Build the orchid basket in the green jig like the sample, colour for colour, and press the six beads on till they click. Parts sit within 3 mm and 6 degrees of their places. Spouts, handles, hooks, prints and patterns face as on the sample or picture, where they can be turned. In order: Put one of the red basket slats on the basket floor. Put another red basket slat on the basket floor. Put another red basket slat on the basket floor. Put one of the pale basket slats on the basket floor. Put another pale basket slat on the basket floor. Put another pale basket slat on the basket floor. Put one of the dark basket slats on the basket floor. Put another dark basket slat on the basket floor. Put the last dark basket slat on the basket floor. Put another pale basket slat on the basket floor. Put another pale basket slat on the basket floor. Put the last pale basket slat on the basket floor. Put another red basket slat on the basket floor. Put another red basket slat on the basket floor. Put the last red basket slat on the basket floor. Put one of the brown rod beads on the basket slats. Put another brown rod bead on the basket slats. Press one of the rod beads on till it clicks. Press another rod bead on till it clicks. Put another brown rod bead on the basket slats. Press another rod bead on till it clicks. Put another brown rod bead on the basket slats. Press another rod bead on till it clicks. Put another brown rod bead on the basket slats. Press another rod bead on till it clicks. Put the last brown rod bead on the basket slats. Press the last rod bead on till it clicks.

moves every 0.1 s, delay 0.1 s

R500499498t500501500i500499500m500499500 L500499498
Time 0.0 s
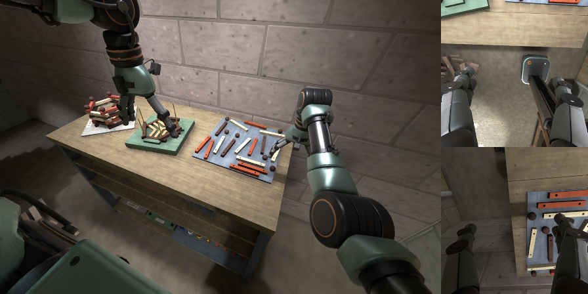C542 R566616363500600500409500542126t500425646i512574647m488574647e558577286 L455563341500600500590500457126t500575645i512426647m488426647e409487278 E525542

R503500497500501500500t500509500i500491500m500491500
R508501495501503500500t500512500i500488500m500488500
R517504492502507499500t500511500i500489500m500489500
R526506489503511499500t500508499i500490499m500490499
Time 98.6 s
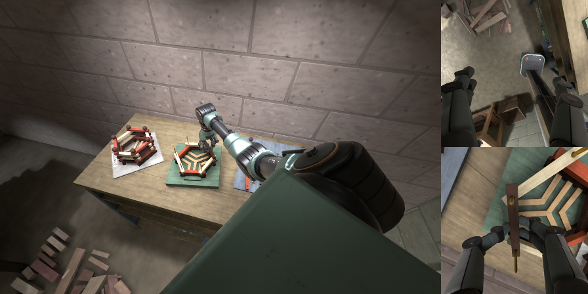C550 R486676395501600499410500456011t500485645i512513646m488513646e528612329 L381560227500600500571500570126t500575645i512426647m488426647e423485161 E455550

Rt500497500i500503500m500503500
hold
Ri500502500
R501498499i500502500m500502500
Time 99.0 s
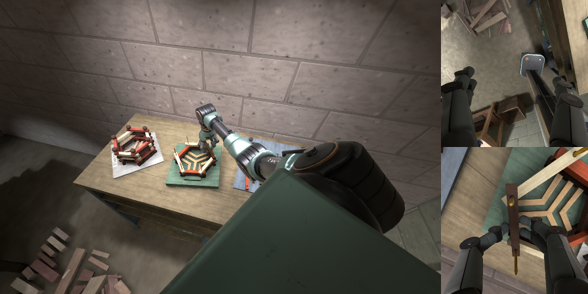C550 R486676395501600499410500456017t500482645i512516647m488516646e528612329 L381560227500600500571500570126t500575645i512426647m488426647e423485161 E455550

R501494499t500499500i500502500
R501489499
R501479499t500499501m500501500
R501471499t500499501
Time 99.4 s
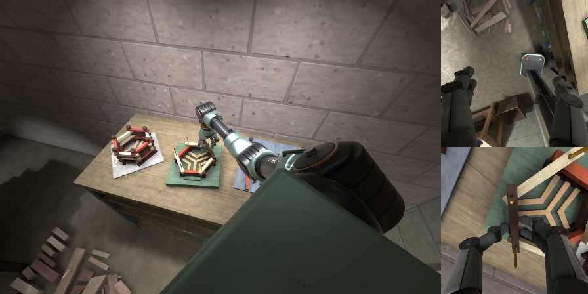C550 R486671395501600499410500456020t500481645i512518647m488518646e529612329 L381560227500600500571500570126t500575645i512426647m488426647e423485161 E455550

R502468499
R504470499499501500500
R509476497499503500500
R516484495500505500500
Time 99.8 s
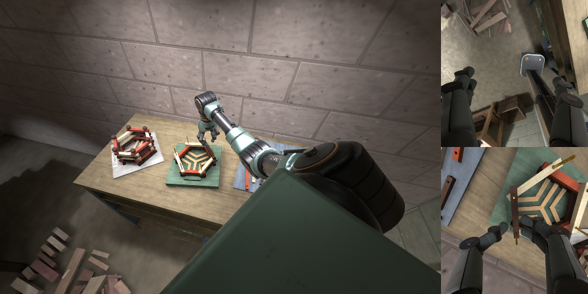C550 R487659395501600499409500457021t500481646i512518647m488518646e532611331 L381560227500600500571500570126t500575645i512426647m488426647e423485162 E455550

R528491493500508500500
R538497490500511501500
R547502487500514501500
R554507485500517500500
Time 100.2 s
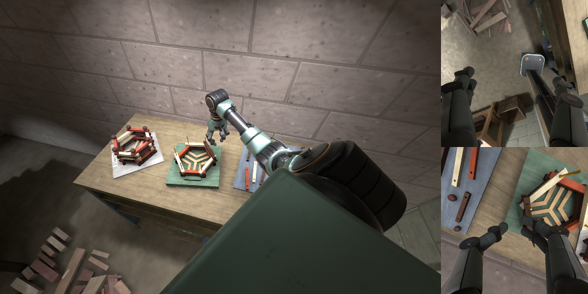C550 R503658391500600499404500473021t500481646i512518647m488518646e552611329 L381560227500600500571500570126t500575645i512426647m488426647e423485161 E455550

R557513483500518500500
R556518482500518500500
R554522481500519500500
R554526480500519500500
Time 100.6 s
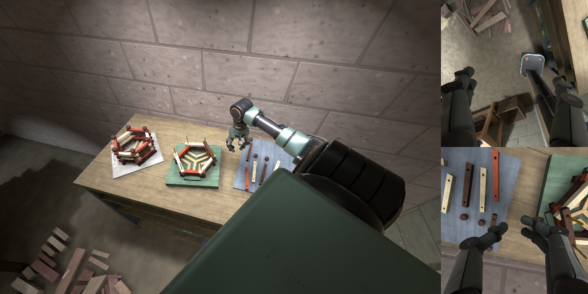C550 R524664384500600500400500497021t500481646i512518647m488518646e574605326 L380560227500600500571500571126t500575645i512426647m488426647e423485162 E455550

R552528479500518500500
R550529480500517500500
R545530482500515500500
R538529484500511500500
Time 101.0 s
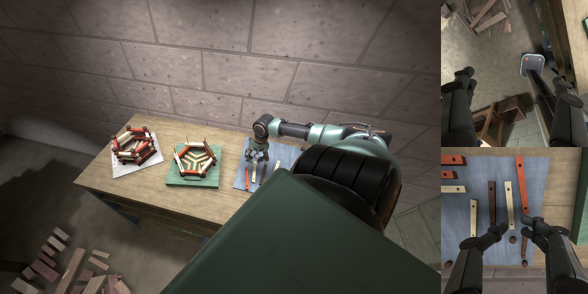C550 R546677376500600500403500524021t500481646i512518647m488518646e594586324 L380560227500600500571500571126t500575645i512426647m488426647e423485162 E455550

R528526487500507500500
R518520491500504500500
R512514493500503500500
R506508496
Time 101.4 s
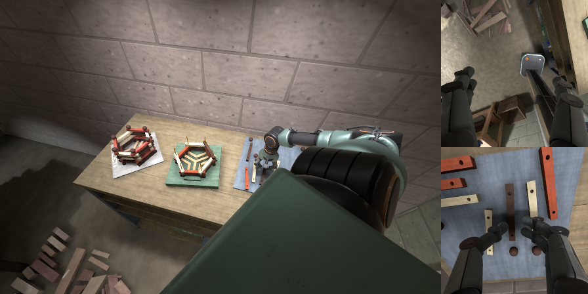C550 R557688372500600500406500534021t500481646i512518647m488518646e598585320 L380560227500600500571500571126t500575645i512426647m488426647e423485162 E455550

R502503498
hold
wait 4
R500498499
hold
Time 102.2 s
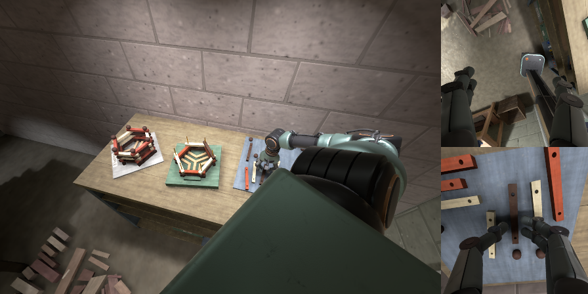C550 R558689371500600500406500534021t500481646i512518647m488518646e598586319 L380560227500600500571500570126t500575645i512426647m488426647e423485162 E455550

hold
hold
R501503498
R501507498
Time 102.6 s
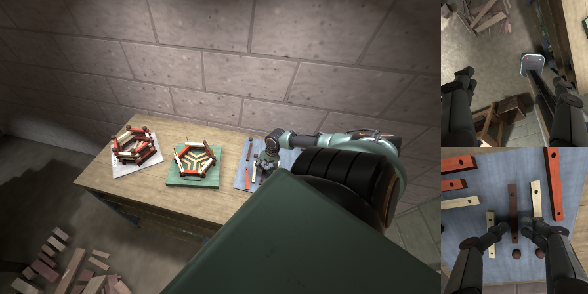C550 R558690371500600500406500534021t500481646i512518647m488518646e598587318 L380560227500600500571500570126t500575645i512426647m488426647e423485162 E455550

R500510498500501500500
R500512498
R500512498
R501511499t500505500i500496500m500496500
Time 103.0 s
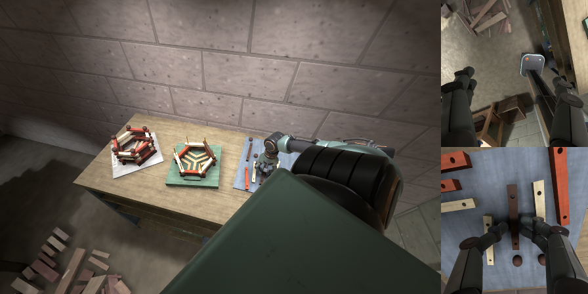C550 R558695371500600500406500535021t500481646i512518647m488518646e596594315 L380560227500600500571500570126t500575645i512426647m488426647e423485162 E455550

R500507499t500506500i500495500
R500504499t500506500i500495500m500495500
Rt500506500i500495500m500495500
Rt500505498i500496499m500497499
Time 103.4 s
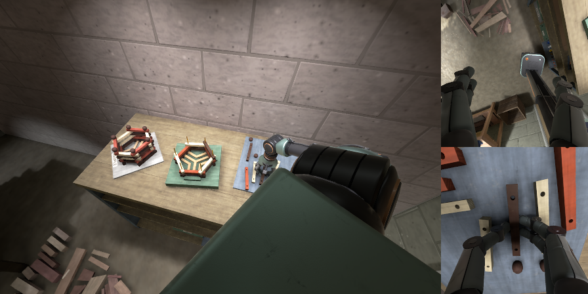C550 R558698371500600500406500535013t500485646i512515647m488515647e594597314 L380560227500600500571500570126t500575645i512426647m488426647e423485162 E455550

Rt500515493i500489496m500490496
Rt500524487i500482492m500483492
Rt500525485i500480490m500480490
Rt500525486i500478490m500479491
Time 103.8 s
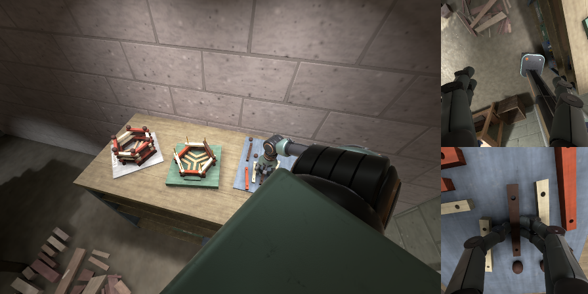C550 R558698371500600500406500535009t500488645i512514647m488514646e594597314 L380560227500600500571500570126t500575645i512426647m488426647e423485162 E455550

R500496499
R500491499
R499484499501501500500
R497477499501502500500
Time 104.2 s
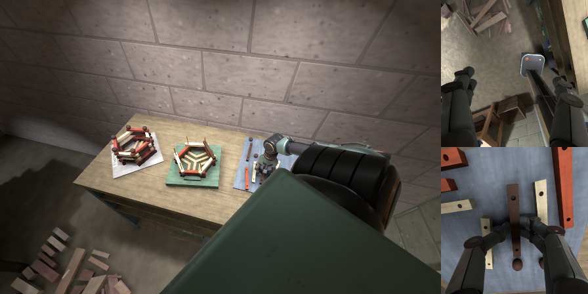C550 R558694371500600500407500536009t500488645i512514647m488514646e596593315 L380560227500600500571500571126t500575645i512426647m488426647e423485162 E455550

R489472498500505501500
R478469497499509501500
R466468496499514501500
R455467497500520501500
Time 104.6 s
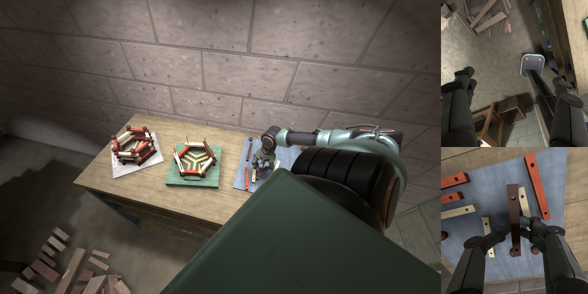C550 R550683370499600500411500545009t500488645i512514647m488514646e598584321 L380560227500600500571500570126t500575645i512426647m488426647e422485162 E455550

R448466496500523502500
R445464495499524502500
R444465495499524502500
R443468496499525502500
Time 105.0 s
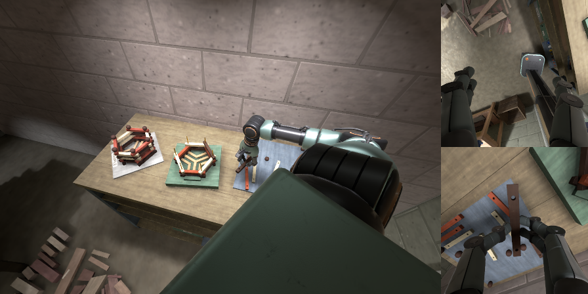C550 R528668369497600500431498573009t500488645i512514647m488514646e593590322 L380560227500600500571500570126t500575645i512426647m488426647e423485162 E455550

R443474497499525501500
R438479498499526500500
R436485499499527500500
R435489499499527499500
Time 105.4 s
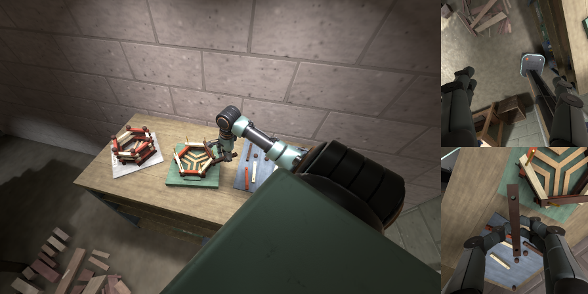C550 R501658368495600500464499593009t500488645i512514647m488514646e569613319 L380560227500600500571500570126t500575645i512426647m488426647e423485162 E455550

R438495499500524499500
R442500500500520498500
R453504500500516498500
R464506501500511498500
